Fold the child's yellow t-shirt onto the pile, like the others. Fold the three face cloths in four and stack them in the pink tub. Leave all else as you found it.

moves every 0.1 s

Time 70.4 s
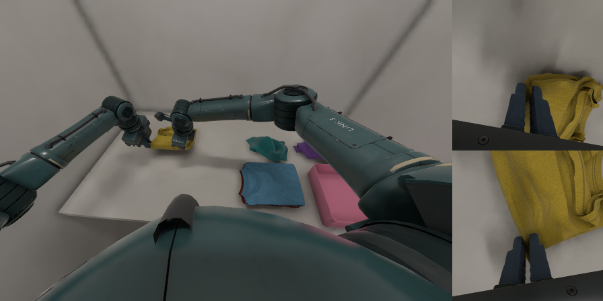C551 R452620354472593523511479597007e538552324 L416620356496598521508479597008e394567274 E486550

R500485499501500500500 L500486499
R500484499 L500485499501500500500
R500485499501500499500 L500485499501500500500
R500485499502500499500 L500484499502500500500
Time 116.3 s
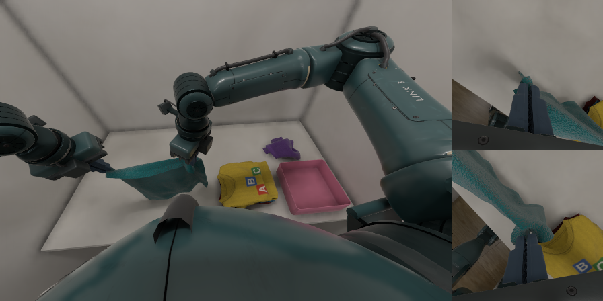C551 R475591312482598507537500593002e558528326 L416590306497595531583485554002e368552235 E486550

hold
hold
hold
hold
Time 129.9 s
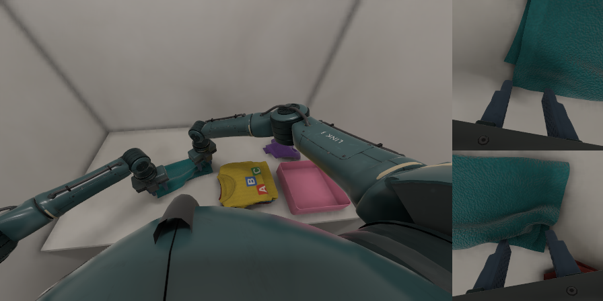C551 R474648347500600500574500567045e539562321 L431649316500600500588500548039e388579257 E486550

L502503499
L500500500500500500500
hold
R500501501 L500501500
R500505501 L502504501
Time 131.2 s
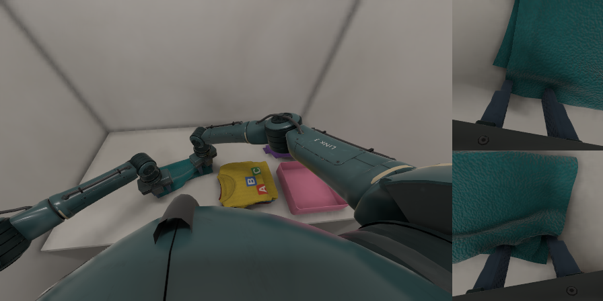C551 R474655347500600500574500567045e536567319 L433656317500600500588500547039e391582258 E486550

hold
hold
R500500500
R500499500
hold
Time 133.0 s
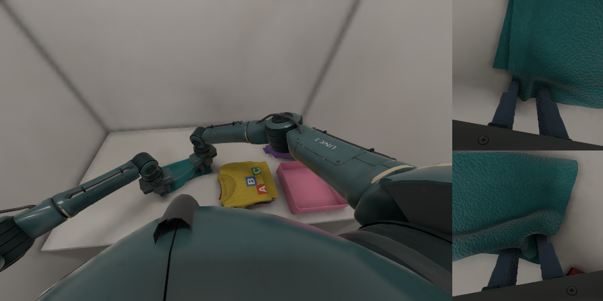C551 R475655347500600500574500567024e536567319 L434656318500600501588500547024e391582259 E486550

R500501500500500500495 L502504500499500500496
L502504500
R500500500499500500496 L502504500500500500495
L503504501
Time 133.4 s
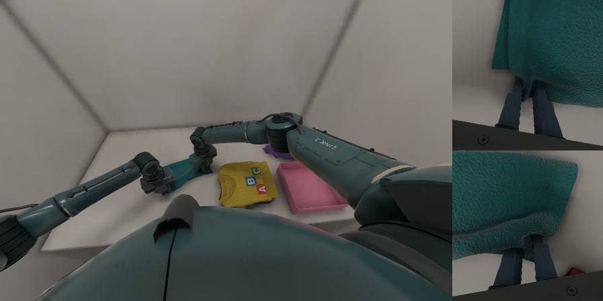C551 R475655347500600500574500567015e536567319 L435656319500600501588500547016e392582260 E486550

R500500500500500500493 L502504500499500500492
R499501500500500500493 L503504501499500500492
R500501501 L502504500
R500500501500500500495 L503504501
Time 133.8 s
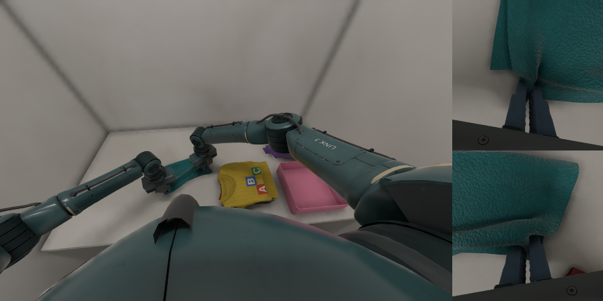C551 R474655347500600500574500567005e536567319 L436656319500600500588500547007e393582261 E486550

hold
L502504500
hold
hold
R500501500
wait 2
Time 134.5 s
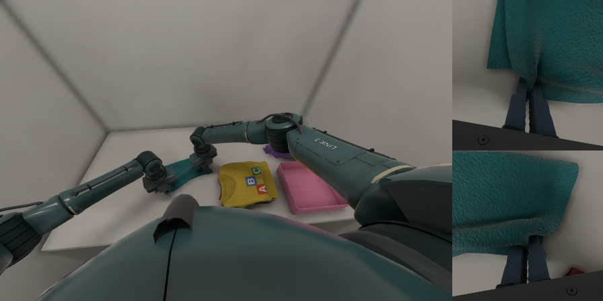C551 R475655348499600500574500567004e536567319 L436656319499600500588500547007e393582261 E486550

R499496502e498494502 L499499503
R499492504 L497495506
R499490505 L495491509500501499500
R499490504 L495489508500501500495
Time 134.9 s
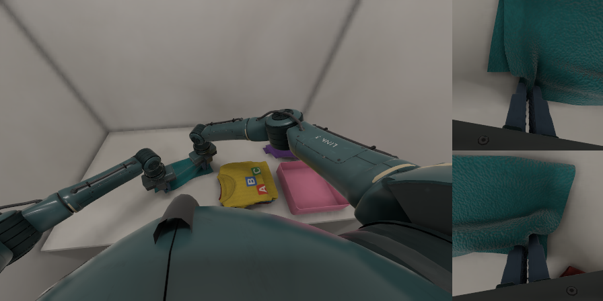C551 R474652348500600500574500567004e536564320 L436654321500600500588500547006e393581262 E486550

R499490505 L495489508500501500500
R499490505 L496490508
R499491505 L495489508500501500500
R499490504 L495489508500501500500
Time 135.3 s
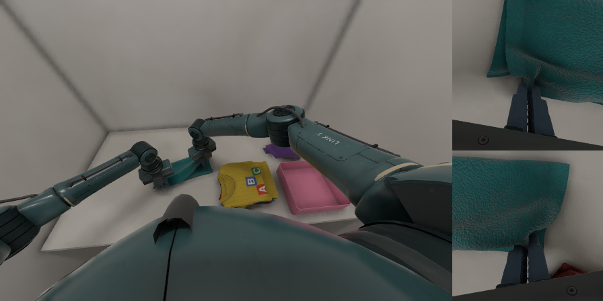C551 R474648351500600500574500567004e536562321 L433649325500600500589500545004e393579263 E486550

R499490504 L495490508500501500500
R499491505 L496491508500501500500
R499495503 L498494504
hold
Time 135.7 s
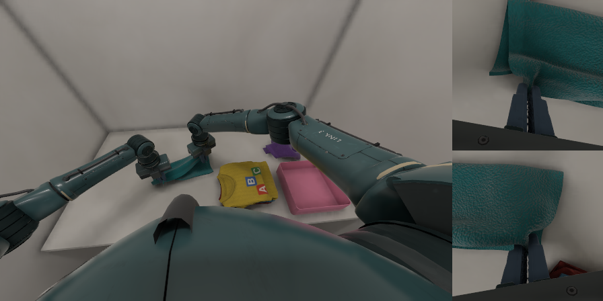C551 R473645352500600500574500567004e536561321 L432645328500600500590500545004e393577265 E486550

L500500500
hold
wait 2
R500496500500499500500 L499496500
R500492501 L498492500
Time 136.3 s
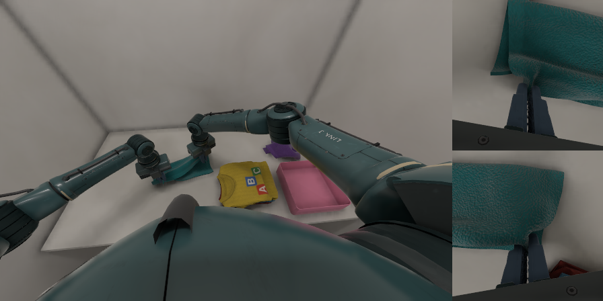C551 R473644352500600500574500567004e536560321 L432645328500600500590500544004e393577265 E486550

R500490501 L498490500
R500491500500499499500 L499490500
R500491501 L498490500
R500490501500499500500 L498491499
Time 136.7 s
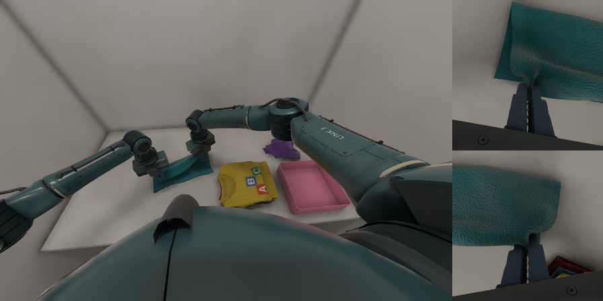C551 R473640353500600500573500568004e536558322 L431640328500600500590500544004e391575265 E486550

R500491501 L498491499
R500491500500499500500 L499490500
R500491500 L498490500
R500490501500499500500 L498491500
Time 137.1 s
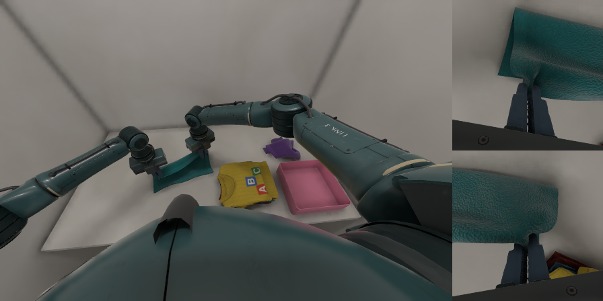C551 R473636353500600500573500569004e538556323 L430636327500600500590500544004e390574265 E486550

R500490501500498500500 L498491500
R500492501 L498491500
R500495501
hold
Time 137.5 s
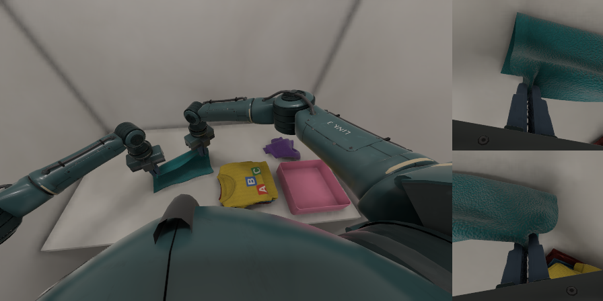C551 R473633353500600500572500570004e538554323 L430633328500600500590500544004e389573265 E486550

L500500499
R501500500
hold
hold
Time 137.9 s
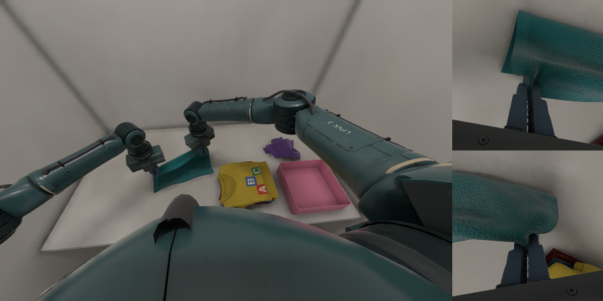C551 R473633353500600500572500570004e538554324 L430633327500600500590500544004e389573264 E486550

hold
hold
R499495505502497501500e502493501 L497495508501501501500
R498490509504495502500 L494489516502502501500
R497489511506494502500 L493486519503503501500
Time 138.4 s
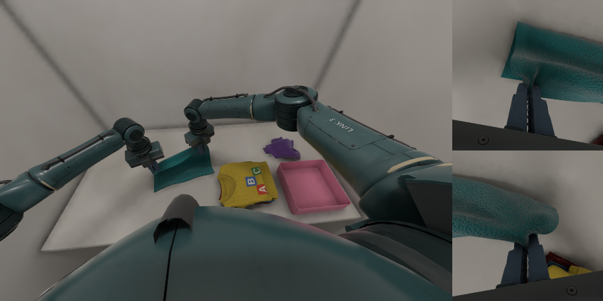C551 R473630355498600504569499573004e539552324 L428630332500600502590499543004e390571266 E486550

R497490511506494502500 L493488518503503501500
R497491511505494503500 L494490517503502500500
R496492511505494503500 L494491517503502500500
R496495511506494502500 L494493516503502501500
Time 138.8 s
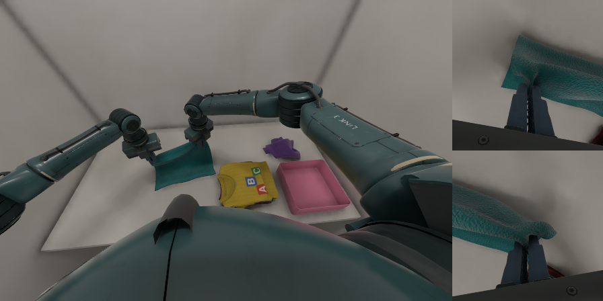C551 R471627360493599511562495578004e540550325 L425626339499600506592498540004e390569269 E486550

R496496512506494502500 L493495516503502501500
R496498512505495502500 L494498515504502500500
R496499512505497502500 L495499515504501500500
R495500512505498502500 L495500514504500501500
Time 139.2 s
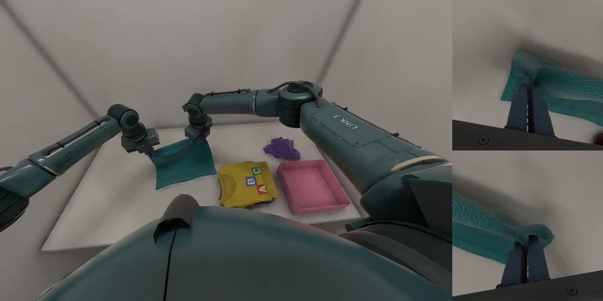C551 R469626365489598518558491581004e540550325 L423625345499599511592497539004e392568271 E486550

R496501512504498502500 L494500514503500501500
R495501512504498502500 L494500513503501500500
R495501513505498502500 L495500513504501500500
R494500513505498502500 L495501513504500501500
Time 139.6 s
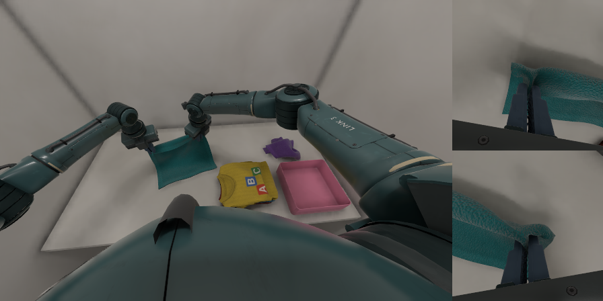C551 R467626371486596524556488582004e539551324 L420625351498599516592495538004e393568272 E486550

R494501513505498502500 L495501512503500501500
R495502514505498502500 L495501512503500500500
R495502514504498502500 L495501511503500500500
R496501508503498501500
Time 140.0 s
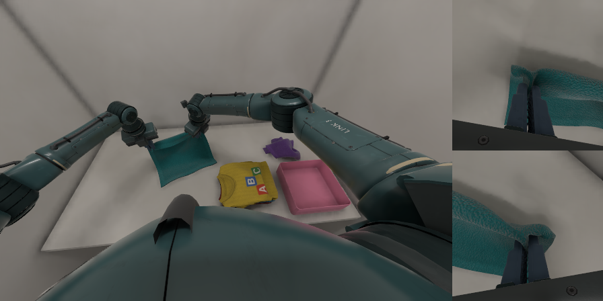C551 R465627376482594529554485583004e536553323 L418626356498598520592494538004e395567274 E486550

L499500502501501500500
hold
hold
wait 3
R503504501499499499500 L504505498499498500500
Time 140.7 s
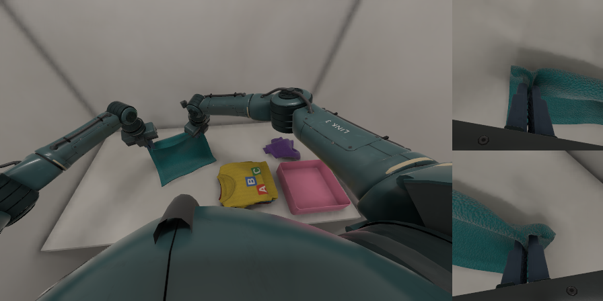C551 R464627376482594530554484583004e536553323 L418626356498598521592494538004e395567274 E486550

R507509501498498499500 L508510497498496499500
R508511500498498499500e502502500 L509512496498495499500
R508510500498497499500 L508511496498494499500
R507509499498497499500 L508511495498494499500
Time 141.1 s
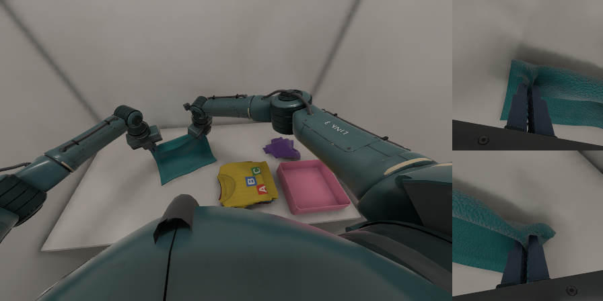C551 R467631376483595526551486585004e537554323 L422630354498598518589494544004e397570275 E486550

R507511499498497498500 L508512495498495499500
R506511500498497498500 L508512494498495499500
R506511499 L507512493498495498500
R506510498498498499500 L507511492497496499500
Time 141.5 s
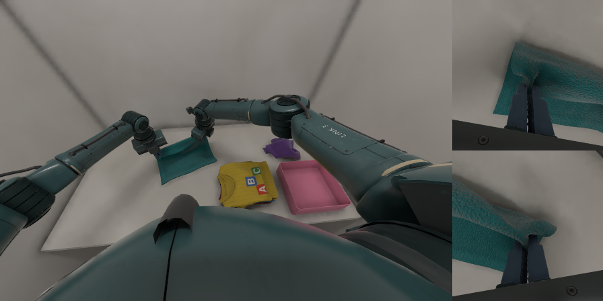C551 R470635376484596523548488587004e537557322 L425635352498599514586494551004e399572275 E486550

R506511497498497498500 L507511492497498499500
R506511495498497498500 L507512491497500500500
R506511493498497498500 L506512490497500500500
R506511492497497498500 L507512488497500500500
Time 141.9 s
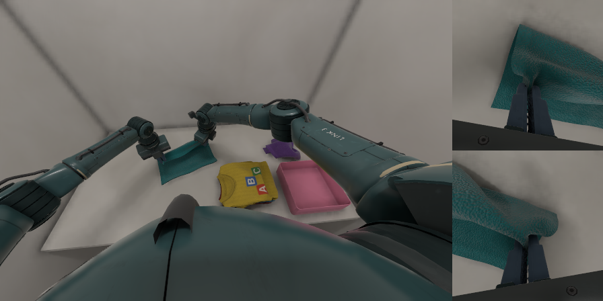C551 R473640374485597519544489589004e537560322 L428640348499599510585496552004e400575274 E486550

R505511491497498498500 L507512488497499500500e500503498
R504511489498498498500 L506512487497499500500
R505511489498497498500 L505510488497500500500
R503507493 L503507491498500500500
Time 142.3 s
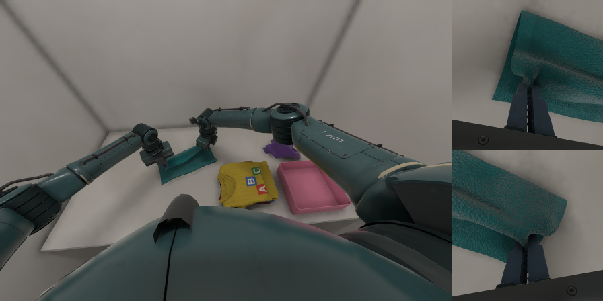C551 R475645370488598515541491591004e538562321 L431645343499600506585498552004e400576273 E486550

hold
hold
hold
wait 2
R504500495499499499500 L502501495499500500500
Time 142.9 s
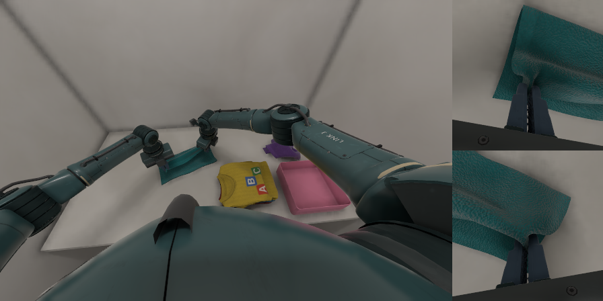C551 R475645369488598515541492591004e538562321 L431645342499600505585498552004e400577273 E486550

R507501491498499499500 L503502490498501500500
R508502490498499499500 L503503488498501500500
R508503491497498498500 L502503489498501500500
R508504493 L501504490498501500500
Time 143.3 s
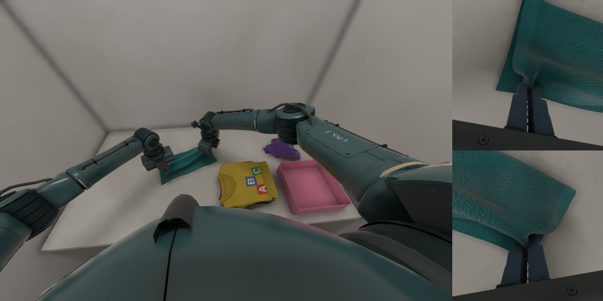C551 R477646366489599512540493592004e542562322 L433646338500600504586498551004e399578271 E486550

R507504494498499498500 L501504491498501500500
R506505495498499497500 L500504493497501501500
R505505497497499497500 L499505494497501501500
R504506498e497500499 L499506495
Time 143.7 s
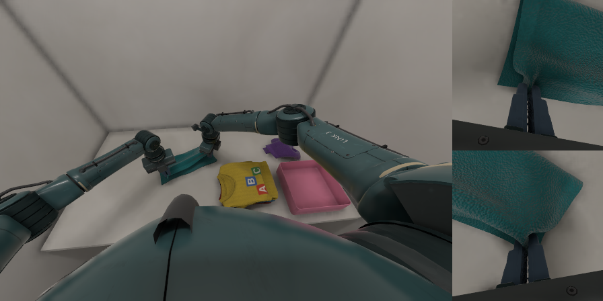C551 R479648363492599508537495593004e542563322 L434647336501600501587499549004e399578270 E486550

R504506499 L499507496
R503507500 L499507497
R503509500 L498508497
R503510501 L498509498
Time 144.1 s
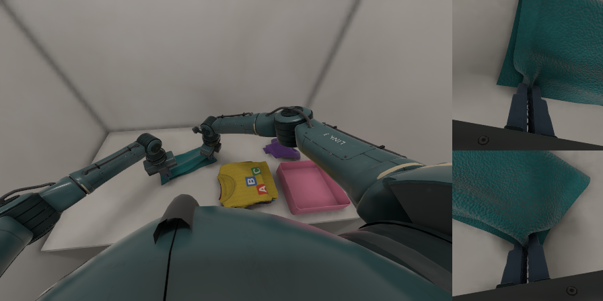C551 R480651361492599507537496593004e541564321 L435650334501600501587499549004e399579270 E486550

R503509501 L498509498
L498507498
R502502502 L497503499
hold
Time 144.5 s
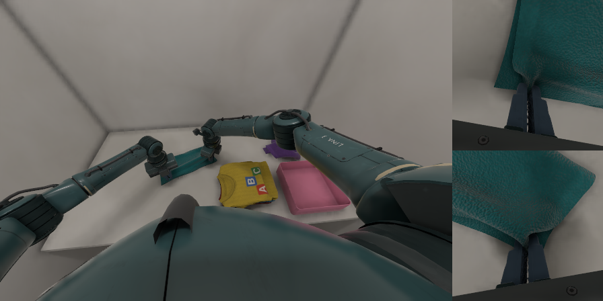C551 R480654361492599507537496593004e541565321 L435653334501600501587499549004e400580269 E486550

hold
R501500501 L498501499
R500500500500500500510 L499501500499499501510
R500500500500500500506 L498501499499499501507
R500500501500500500511 L497500499500500501518
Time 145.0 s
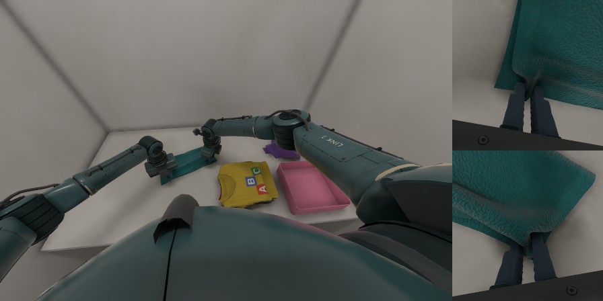C551 R480654361492599507537496593014e540565321 L434653334500600500587500550011e400580270 E486550

L496500498
R499500500500500500518 L494500497500500500516
L493500496
R500499499500500500511 L494499496500500500514
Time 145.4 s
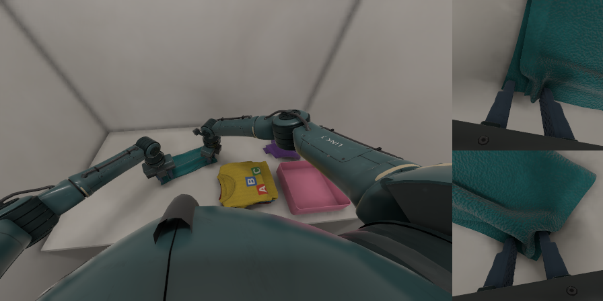C551 R480654361493599507537496593030e540565321 L432653333500600500587500549033e398580268 E486550

L495499497
R500499500500500500503 L496499498500500500504
R500499501 L497499498
R500498501 L498498499
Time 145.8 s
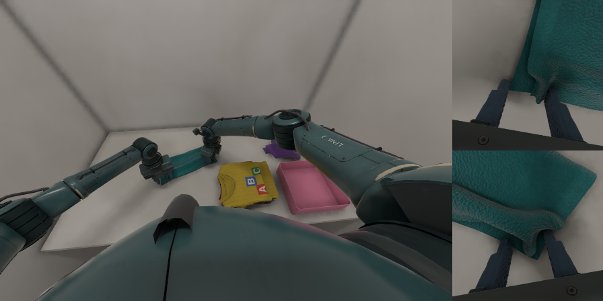C551 R480653361492599507537496593042e540565321 L430652332500600500587500549046e397580267 E486550

R500495500 L499496500
R500493500 L500493500
R500489500 L500489500
R500487500500500500503 L499487500
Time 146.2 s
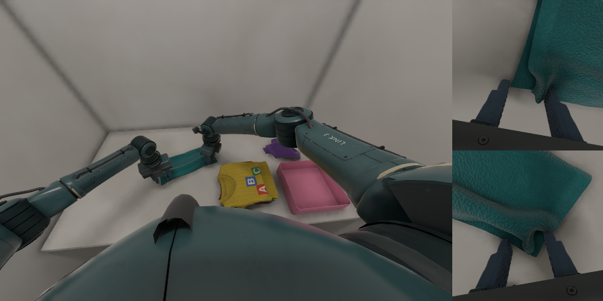C551 R480650361492599507537496593042e542564321 L430650332500600500587500549046e396579267 E486550

R500485500 L499485499
R500486500500501500500 L499485499
R498487500501504501500 L498484500502498500500
R497488500501508502500 L496484499503496500500
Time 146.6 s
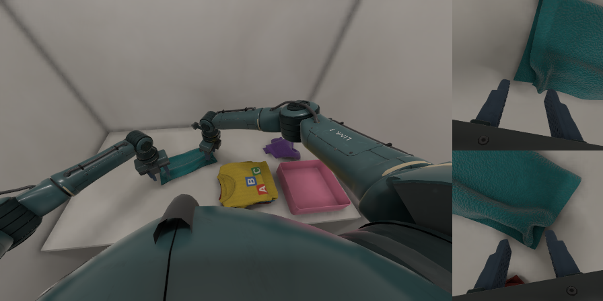C551 R480644361492599508540496592045e544560323 L430643331500600501587499550046e393577266 E486550

R494488498500510502500e501490503 L493484497504494500500
R492488498500510502503 L491483496505494500500
R489489497501510502500 L488482495505495500500
R488490497501510501500 L486482494505495500500
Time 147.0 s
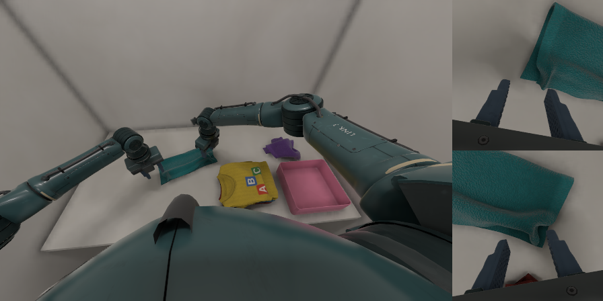C551 R476639361491599510553496585048e544557324 L426635330499600508582496557046e388574261 E486550

R486489497501510502500 L484481493504494500500
R485489496501511502500 L483480492504494499500
R483490495501510502500 L482479491505495499500
R483491495501509502503 L482480491504495500500
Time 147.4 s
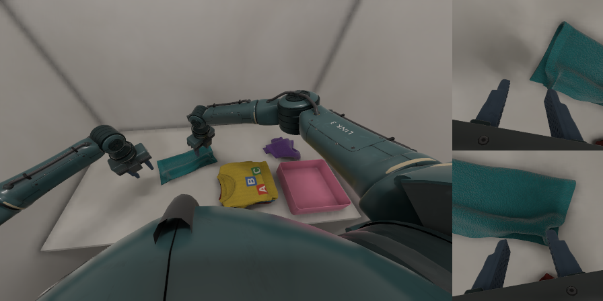C551 R470635359490599513565497576048e541555324 L419627326499599515577491563046e381570254 E486550

R489494497500506501500 L487487494
L496495499501499500500
hold
L500500500
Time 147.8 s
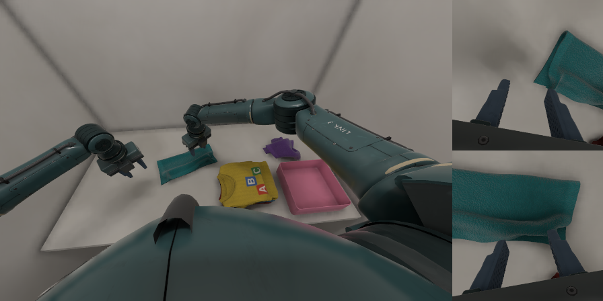C551 R467633358490599514569497572051e539554324 L416623325498598518575490565046e378568251 E486550

hold
hold
hold
R495498500500503500500
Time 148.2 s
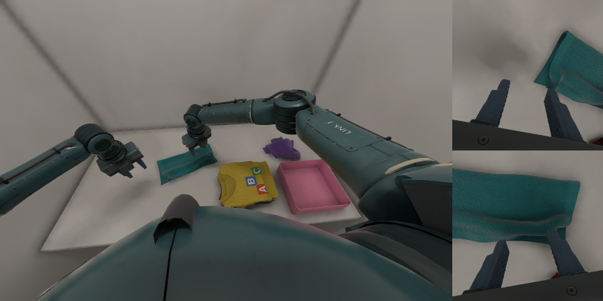C551 R467633358490599514569497572051e539554324 L415623325498598518575490565046e378568251 E486550

R489497500500507501500
R485495500501508501500
R486496501501508501503
R486495501500508501500
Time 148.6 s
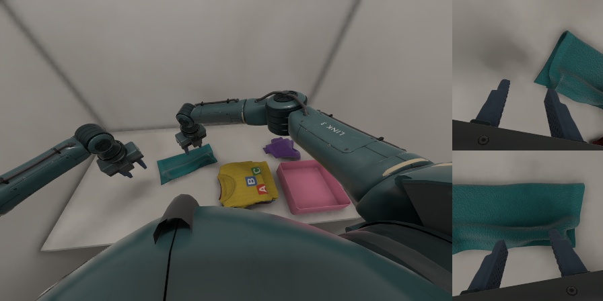C551 R461631358490598516578498563054e534554322 L415624325498598517575490565046e378568251 E486550

R487496500500508501500
R486496500500507501500
R486496501501507501500
R486496500500508501500
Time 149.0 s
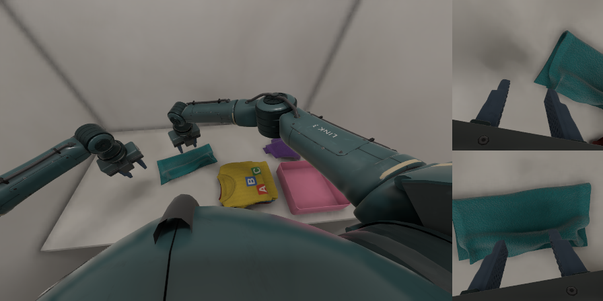C551 R455630358491598517584499554054e528554320 L415623325498598517575490565046e378568251 E486550

R486495500500508501503
R486496500500508501500
R487496501501507501500
R492498500501504501500
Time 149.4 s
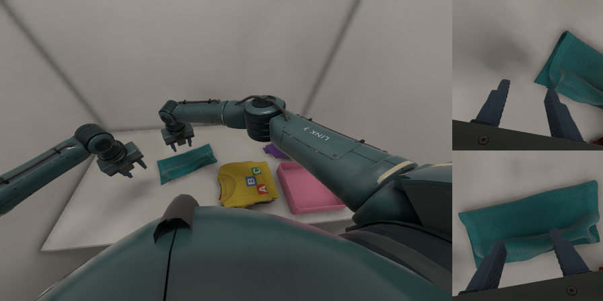C551 R450628359491598519589500545057e521554318 L415623325498598517575490565046e378568251 E486550

hold
hold
hold
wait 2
R500502500 L500502500
